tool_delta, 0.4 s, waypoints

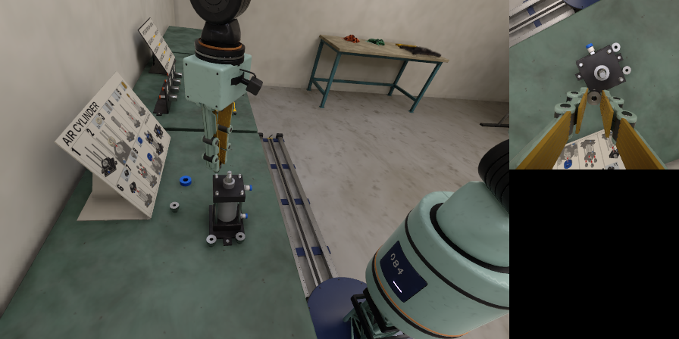R -48 375 474, 0 100 1, -42 0 -91, 25. Camera 1433, 8 64 76, 99 -12 0

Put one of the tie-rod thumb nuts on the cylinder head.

R500500515500500500491
